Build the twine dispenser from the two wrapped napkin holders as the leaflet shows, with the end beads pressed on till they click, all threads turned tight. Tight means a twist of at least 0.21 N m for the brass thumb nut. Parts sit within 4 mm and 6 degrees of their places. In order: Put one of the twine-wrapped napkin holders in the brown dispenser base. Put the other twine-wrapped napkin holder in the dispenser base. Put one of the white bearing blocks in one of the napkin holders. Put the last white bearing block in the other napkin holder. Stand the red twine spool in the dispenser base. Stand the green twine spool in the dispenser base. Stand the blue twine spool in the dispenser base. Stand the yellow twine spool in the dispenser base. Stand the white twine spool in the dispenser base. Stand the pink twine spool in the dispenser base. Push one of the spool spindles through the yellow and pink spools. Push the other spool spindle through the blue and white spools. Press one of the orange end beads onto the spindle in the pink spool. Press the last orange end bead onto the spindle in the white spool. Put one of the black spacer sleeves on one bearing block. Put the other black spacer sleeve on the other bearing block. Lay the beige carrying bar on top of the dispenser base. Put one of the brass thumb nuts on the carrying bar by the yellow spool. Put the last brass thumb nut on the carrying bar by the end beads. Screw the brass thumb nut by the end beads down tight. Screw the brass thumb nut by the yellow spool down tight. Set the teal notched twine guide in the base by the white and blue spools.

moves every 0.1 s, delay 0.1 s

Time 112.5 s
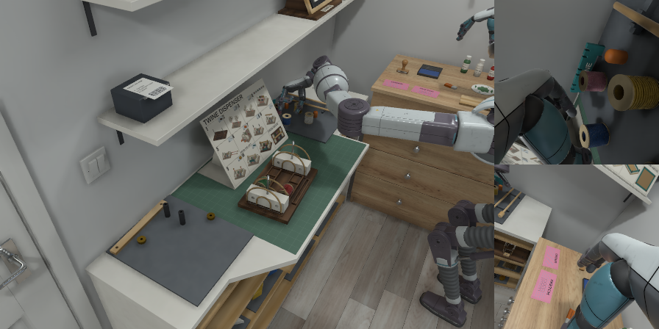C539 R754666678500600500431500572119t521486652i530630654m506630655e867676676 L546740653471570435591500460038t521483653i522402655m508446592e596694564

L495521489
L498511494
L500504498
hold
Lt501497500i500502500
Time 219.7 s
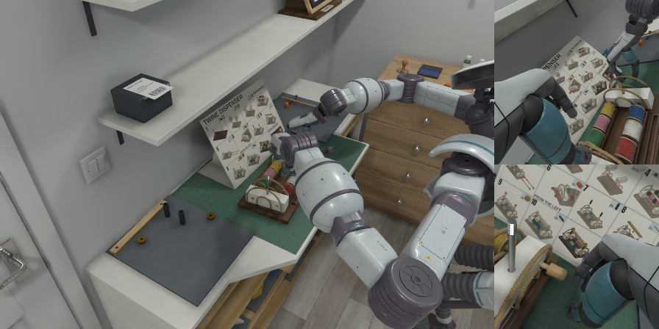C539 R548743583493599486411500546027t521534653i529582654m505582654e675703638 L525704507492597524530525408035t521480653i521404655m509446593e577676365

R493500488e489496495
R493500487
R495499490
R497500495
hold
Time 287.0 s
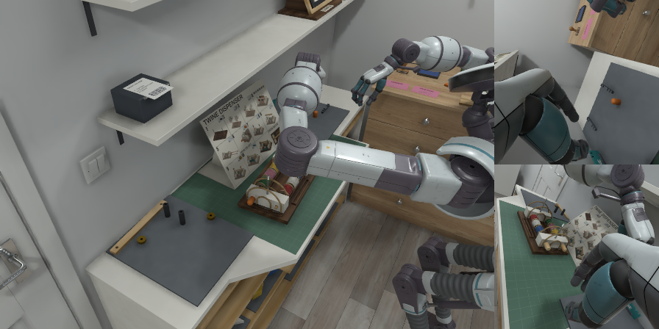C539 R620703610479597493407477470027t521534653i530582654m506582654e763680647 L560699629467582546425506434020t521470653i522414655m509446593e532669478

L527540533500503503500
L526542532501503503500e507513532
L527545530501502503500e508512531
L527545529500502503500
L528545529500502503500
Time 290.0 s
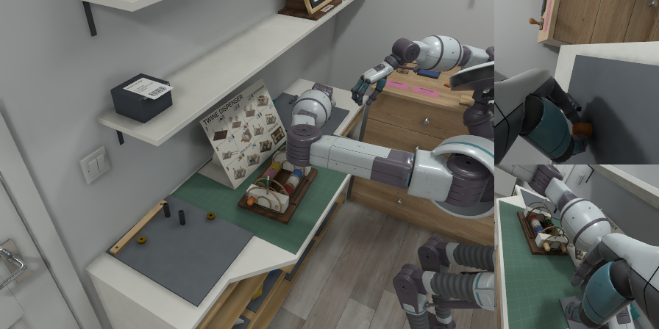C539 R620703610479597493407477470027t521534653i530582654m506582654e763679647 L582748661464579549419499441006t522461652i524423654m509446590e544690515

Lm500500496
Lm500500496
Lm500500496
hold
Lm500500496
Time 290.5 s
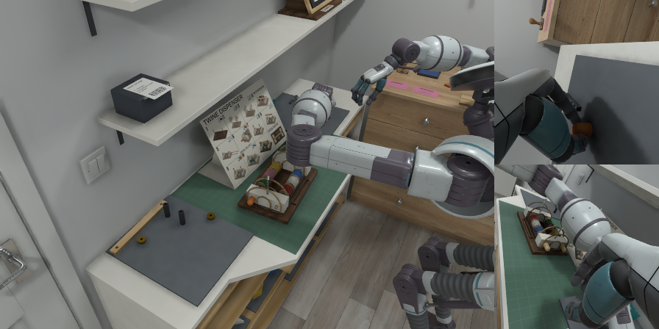C539 R620703610479597493407477470027t521534653i530582654m506582654e763679647 L582748661464579549419499441006t522461652i524423654m509446583e544690515

L500495499
L500485498e498488498
L500478487500498498500m500499498
L502478468500496495500
L502483451501493492500
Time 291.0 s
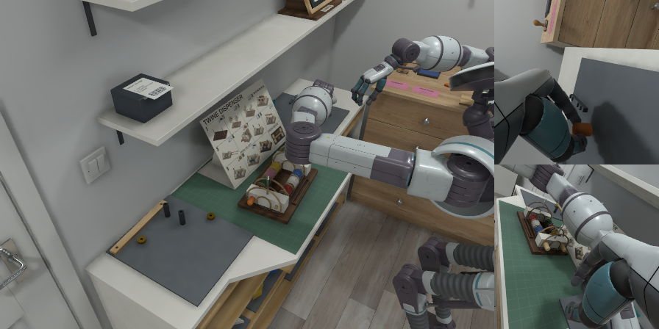C539 R620703610479597493407477470027t521534653i530582654m506582654e763680647 L583742658464580548420501440006t522461652i524423654m509445579e542687513

L502486442501492491500
L502488440501492490500e482501445
L503489441500492490500e485501445
L504489441500492490500e487502442
L504489441500492490500e490504442
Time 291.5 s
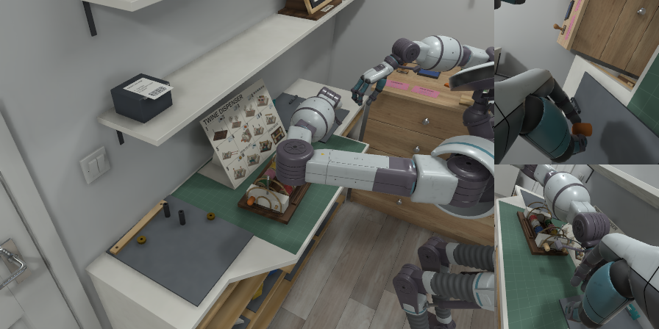C539 R620703610478597493407477470027t521534653i530582654m506582654e763679647 L584736630470584545430514429006t522461652i524423654m509445578e533686488

L503489440500492490500e493503442
L502489440500492490500e496503441
L502488441500492490500e499502440
L501486442500492490500e502499439
R492506494499504499500 L499484444500492490500e505496438
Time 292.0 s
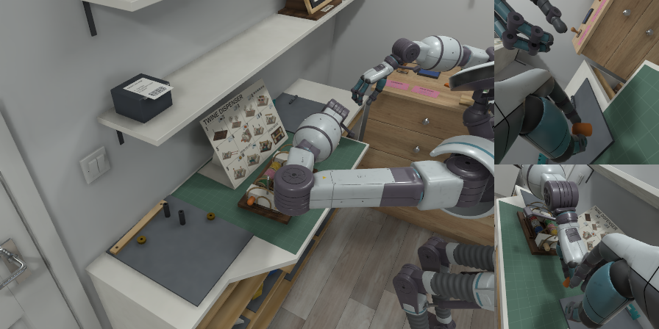C539 R620703610478597493407477470027t521534653i530582654m506582654e763679647 L586730600479588543444525421006t522461652i524423654m509445578e530688458

R478516483497510497500 L496482445500492490500e508494436
R465524474496514496500 L493480448500491489500e512493438
R460528470495516495500 L490481453500490487500e514494440
R459527470495517496500 L489480459501488485500e517494445
R461528471495517496500 L489480462501487484500
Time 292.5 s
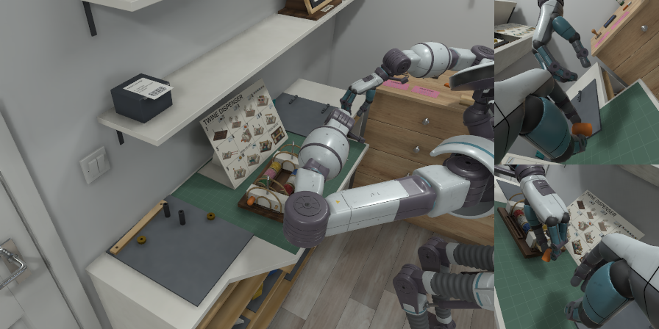C539 R607712600483598490402482490027t521534653i530582654m506582654e750679650 L584720574489590541464535414006t522461652i524423654m509445578e535686427

R461527471496517496500 L489478464501487483500
R461529470496517496500 L487478465501487483500
R460528470496517496500e435510499 L485476466501486484500
R460528471496517496500e434510495 L483475467501486484500t502491498m500499500
R461527471496517496500e435511492 L483474467501487484500
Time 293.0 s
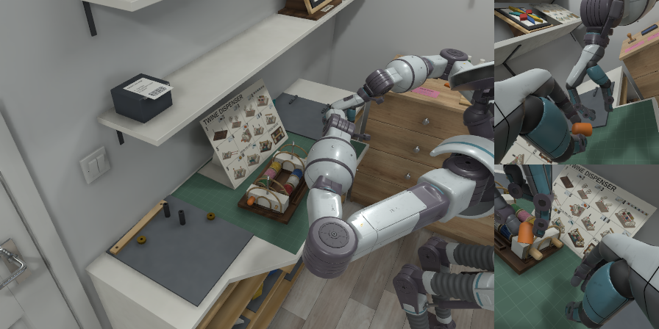C539 R588726586488598486402491520027t521534653i530582654m506582654e720682652 L578709557505590542496543410006t522461652i524423654m509445578e545683401

R461527470496517496500e435513488 L483473467501487484500
R463526471496516496500e438514485 L483474467501487484500
R467525473497514497500e446514484 L483474467501486484500
R474522477498510498500e457512485 L483474467501486484500
R483518480 L484474467501486484500
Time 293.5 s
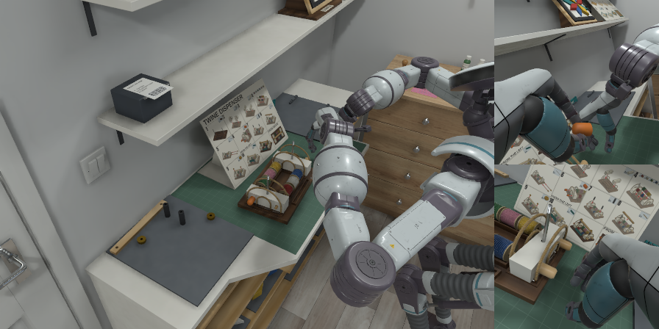C539 R570739572491598481411500545027t521534653i530582654m506582654e689689646 L570695540519586547529541414006t522460652i524423654m509444578e560681381

R491512486 L484474467501487484500
R497505493 L484474468502487484500
L483474468501487484500e527505476
L483474467501486484500e526507479
L483476467501486484500
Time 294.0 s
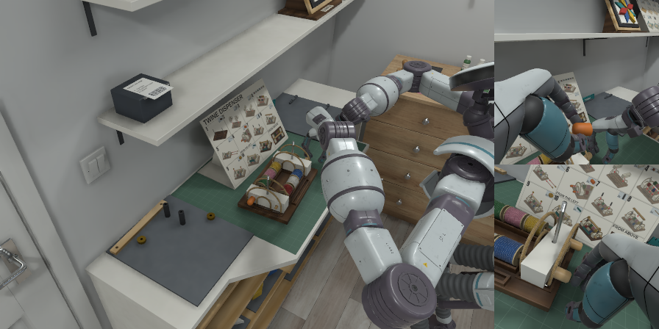C539 R567743567490598481412500547027t521534653i530582654m506582654e681692643 L562682524530578555559530425006t522460652i524423654m509444578e575681366

L483480468501486484500
R500501500 L483484470501487484500t501495499i500506499
L484488472501487484500t501498500i500503500
L483493474501487484500m500501501
L483498475501486484500i500503499m500501502e521502488
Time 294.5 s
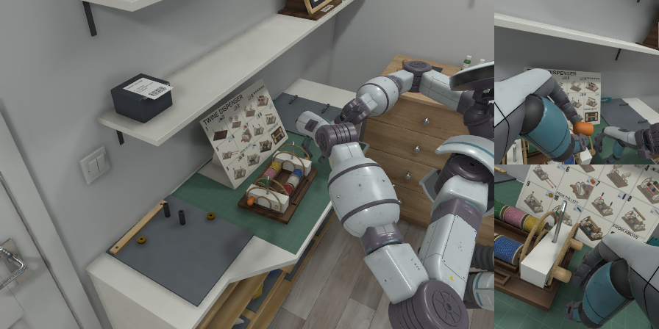C539 R566743567490598481412500547027t521534653i530582654m506582654e681692643 L554673509537567564581511442007t523461653i524423655m509444578e588683357

L482504476500489488500t500495499i500504499m500501502
L480511476500494493500m500500502
L478520477
L477529479
L476537481t501495499i501506499e515508493
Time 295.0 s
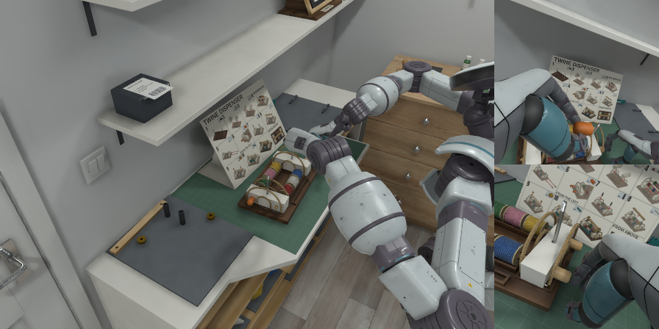C539 R567743567490598481412500547027t521534653i530582654m506582654e681692643 L544678498538561570588499453006t522460653i523423655m509445581e598684352

L476545484t501494498i501508498m500500499e512507495
L475551486t500492498m500500498e509508496
L476554488t500491498i501509497e506507497
L476554488t501490498i502510497e503506499
L476555487t501489497m500499499e502506499
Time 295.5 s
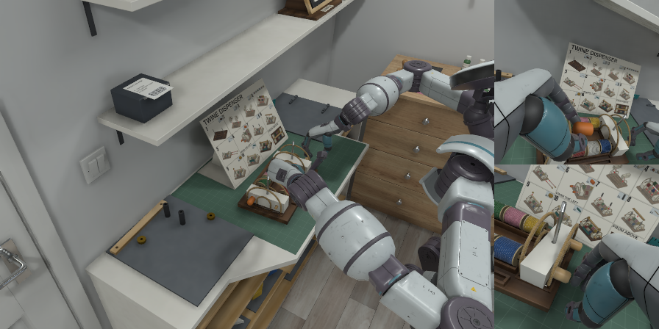C539 R566743567490598481412500547027t521534653i530582654m506582654e681691643 L532701490538561570588499452005t522460653i524424655m509445579e603687349

L476555487e500508500
L476553487i501510497e496509502
L476554488e493510503
Re500498499 L476553488e491511505
L481551492
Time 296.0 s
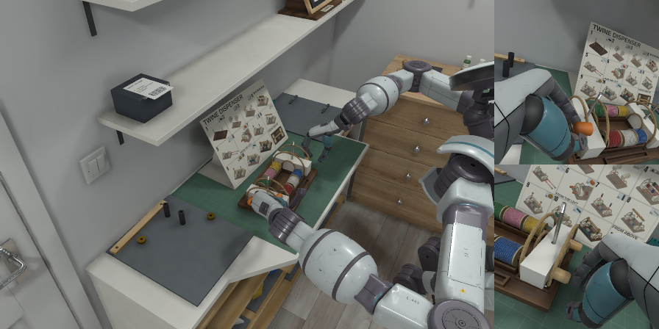C539 R566743567490598481412500547027t521534653i530582654m506582654e681691643 L520729484538561569588499452005t522460653i524424655m509444579e602692350

L489541500
R500500500 L497528504
L500513503
hold
Lt501494498i501507498
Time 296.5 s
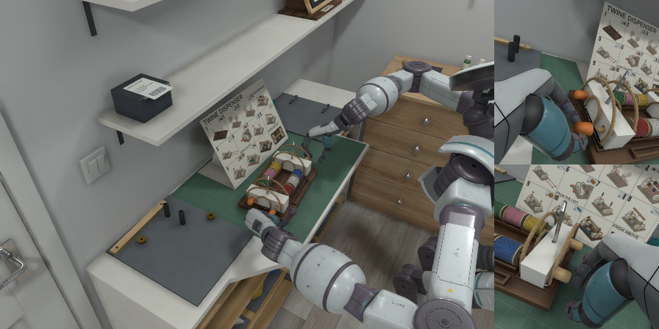C539 R566743567490598481412500547027t521534653i530582654m506582654e681692643 L516744484538561569588499453005t522460653i524424655m509444579e598695353

Lt500497499i500504499
Lm500501501
L502500502m500501502
L503501504m500501502
L503501505
L503501506501499500500
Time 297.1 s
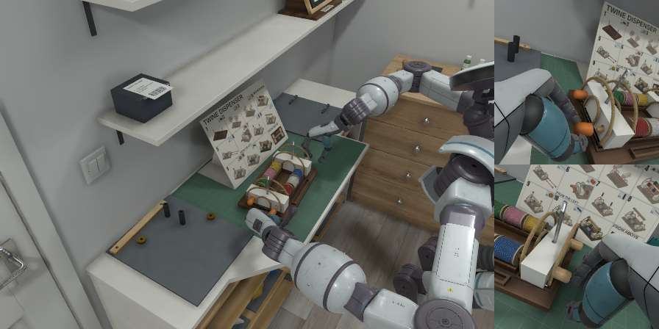C539 R566743567490598481412500547027t521534653i530582654m506582654e681692643 L517744484538561569588499453006t522461653i524424655m509445580e598695353

L503501506
L503500505
L503500505
L503500505
L503500506
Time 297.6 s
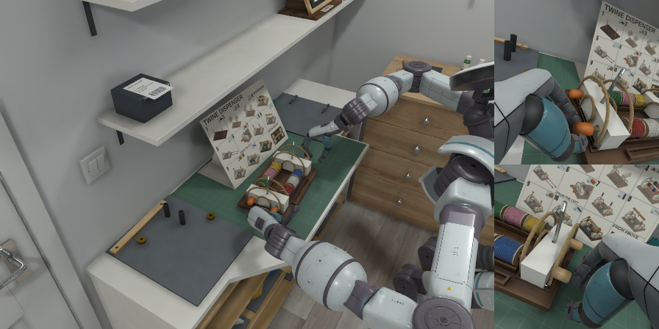C539 R566743567490598481412500547027t521534653i530582654m506582654e681692643 L518744487537561570589500454006t522461653i524424655m509445581e597694353

L503500505
L503500505
L502500505
hold
hold
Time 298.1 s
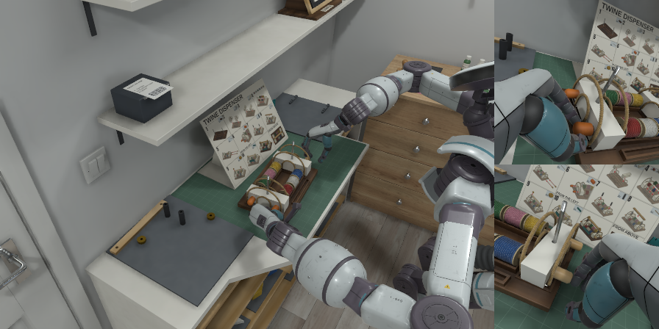C539 R566743567490598481412500547027t521534653i530582654m506582654e681692643 L519744490537561570589500454006t522461653i524424655m509445581e596693353

L500500500
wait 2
Lt500498500i500502500
Lt501500500i500501500
Lt500501500i500499500
hold
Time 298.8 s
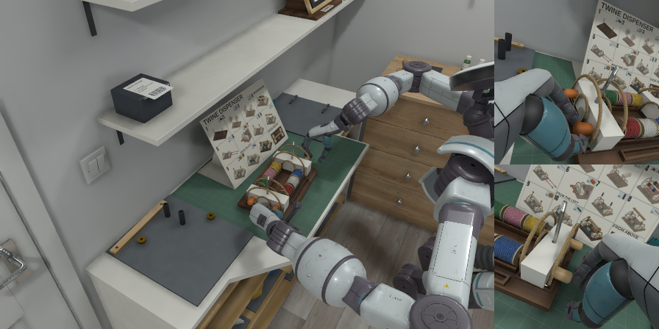C539 R566743567490598481412500547027t521534653i530582654m506582654e681692643 L520744490537561570589500454007t522462653i523423655m509445581e596693353

Lt500501500i500499500
Lt500501500i500499500
Lt500502500i500498500
hold
Li500498500m500500503
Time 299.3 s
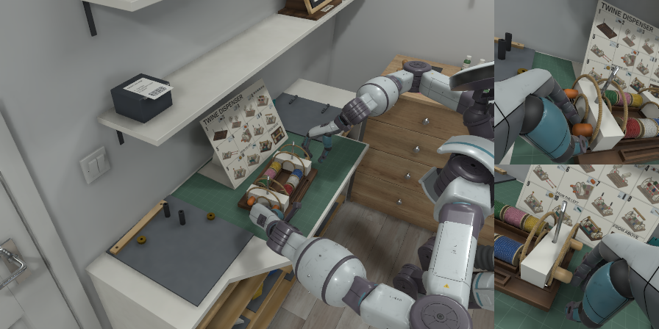C539 R566743567490598481412500547027t521534653i530582654m506582654e681692643 L520744490537561570589500454010t522464653i523421655m509445581e596693353

L500500499
L497500493t500501500m500501508
L494500486
L495499483m499499505
L500498485m500500503e512507495
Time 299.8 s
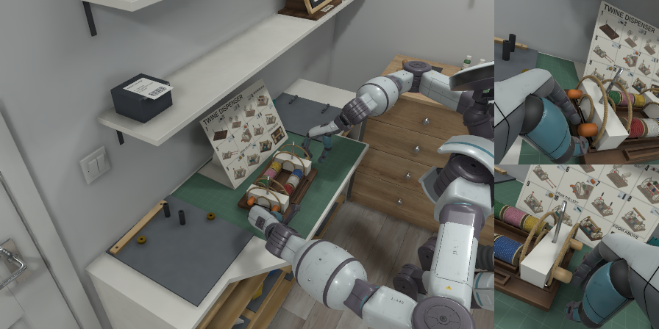C539 R566743567490598481412500547027t521534653i530582654m506582654e681692643 L518744487537561570589500454012t522465653i523419655m509446589e597693353

L508496489m500500503e513505495
L513494492e515503494
R500499500 L512495497
L507498501m500500501
R498500498 L504500504
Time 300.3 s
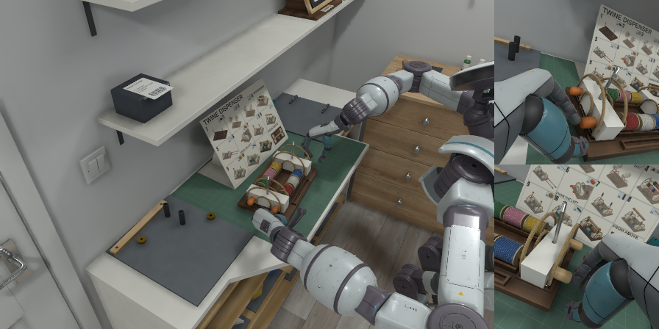C539 R567743567490598481412500547027t521534653i530582654m506582654e681692643 L522742482537561570589500454012t522465653i524419655m509446592e604695350

R498501496 L503500505
R498500495 L502499505
R498500494 L503500505i500499500
R497501494i502501501 L504500506
R497501493 L504501507i500498500
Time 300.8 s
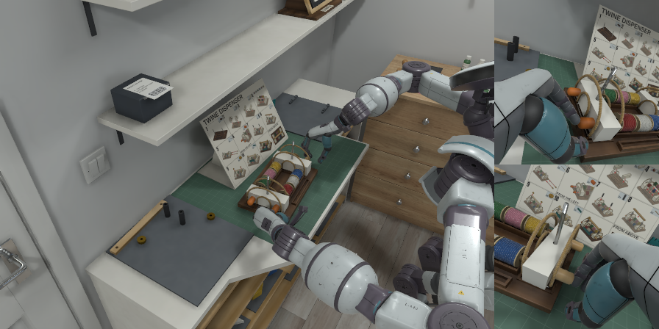C539 R566743566490598482412500548027t521534653i528581654m506582654e680692642 L522741484536561571589500454012t522465653i523419655m509446593e603694350

Ri502502501
L504502506500502499500
R498501494i503502500
hold
Li500499501
Ri503502501
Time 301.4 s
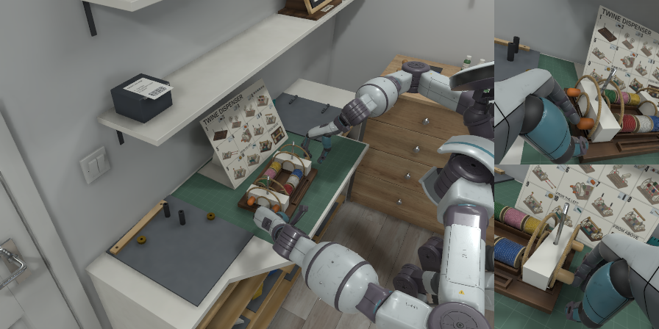C539 R566743566490598482413500549027t521534653i529582654m506582654e679692642 L523741484536561571589500455012t522465653i523419654m509446593e603694350

hold
Ri504502501 L503503505
R500501496 L502504504
R501501497 L501505503
R501500499 L500505502
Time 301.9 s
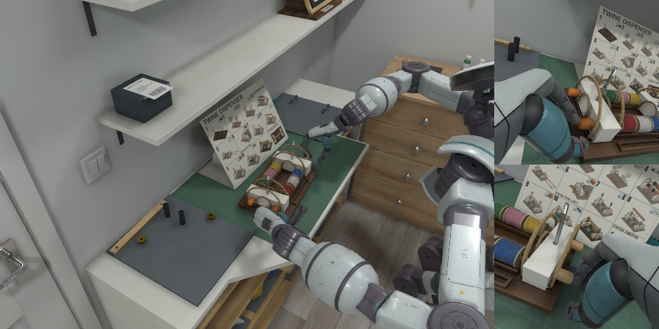C539 R566743566490598482413500549028t521534653i530582655m506582654e679692642 L522741484536561571589500455012t522465653i523419655m509446593e604694350

R501500499 L500505501
R500501500 L500504500i499497501
R500501500 L500503500
R500501501
R501500500
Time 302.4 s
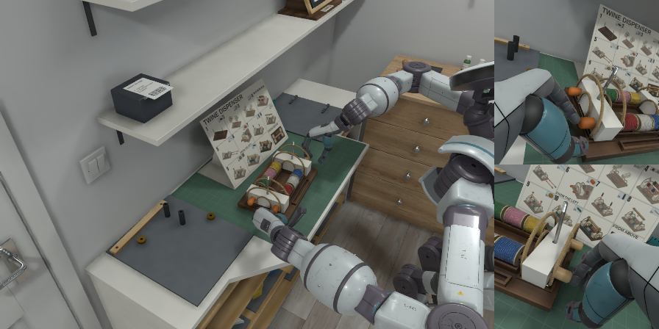C539 R566743567490598481412500547028t521534653i532583655m506582654e681692643 L522742483537561570589500454013t522465653i523417655m509446593e603695350

Ri500501500
Ri498500500 Li500501500
Ri499500500
Ri499500500
Ri499500500
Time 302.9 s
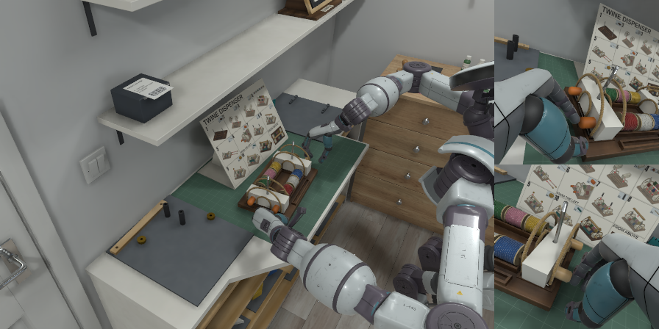C539 R567743567490598481412500547028t521534653i531583655m506582654e681692643 L522742483537561570589499453013t522465653i523417656m509446593e603695350

Ri498499500 Li500502499
hold
Ri500499500
hold
L500500499t500501500i500499500
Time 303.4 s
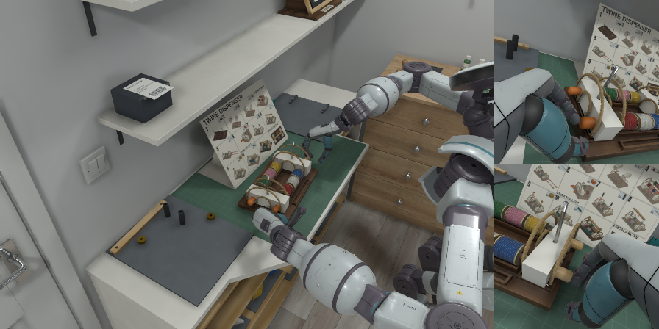C539 R567743567490598481412500547028t521534653i529582655m506582654e681692643 L522742483537561570588499453012t522465653i523419655m509446593e603695350

R503496505500499500500 L495496496499500500500t500505500i499496500
R508488512e515490507 L488490491498500501500t500506500i499494500
R514479518502494501500e524484510 L473487493496500502500
R520473519504488503500e536482514 L457489501492499504500
R523471519505483503500e540482513 L446492509489499505500
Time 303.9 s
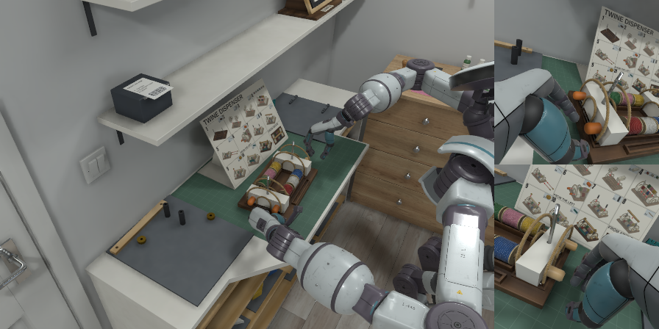C539 R570739570490598482410499544028t521534653i530582655m506582654e686689645 L517739481536563569589499454020t521471653i522414655m509446593e601694351

R524470519505482504500e545482513 L442493512488499506500
R524470518504481503500 L441493512488499506500
R526470518505481503500 L441492511487498506500
R525469518505482503500 L442492511487498506500
R525469518505482504500 L442492511487498507500
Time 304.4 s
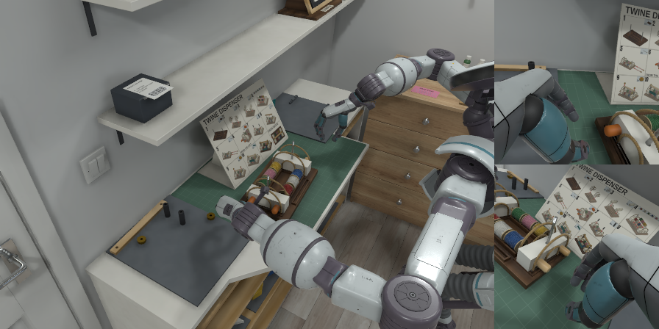C539 R582724580489599488401491514028t521534653i530582655m506582654e707681651 L489736485530578555589498455021t521471653i522413655m509446593e579686363

R525470518504481504500e542487503 L442493512488498507500
R525470519504481503500 L441493512487498507500
R525469519504482503500 L441493512487499507500
R525470518505482503500 L441493512487499507500
R519477514504486502500 L442494512488498507500
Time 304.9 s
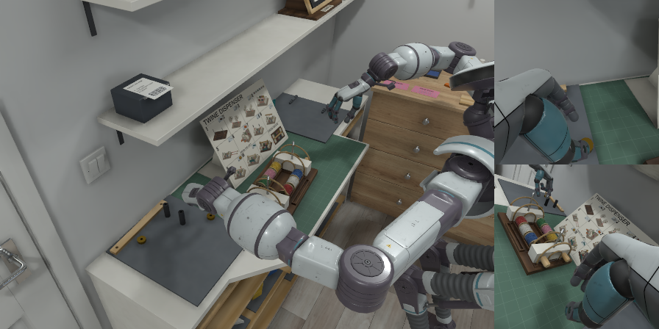C539 R594709589485599493403484482028t521534653i530582655m506582654e727675652 L459733490521590538590498457021t521471653i522413655m509446593e559683382

R509488507501492501500 L442493512487498507500e466493549
L441494511487498507500e467489553
L441493512487498507500
L456495509490498506500
L478497505
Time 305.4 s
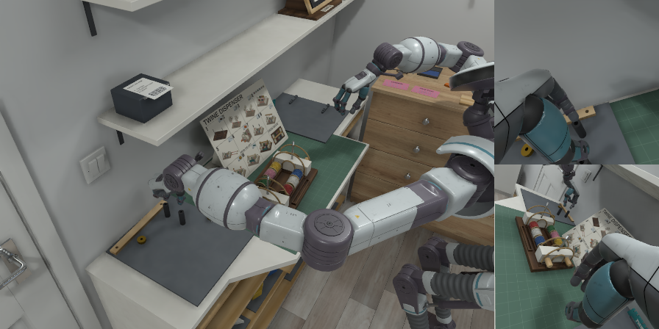C539 R599703592484598494407482469028t521534653i530582655m506582654e733675652 L430730494511597520591498459021t521471653i522413655m509446593e542680408

hold
R501499499
L500500500
hold
hold
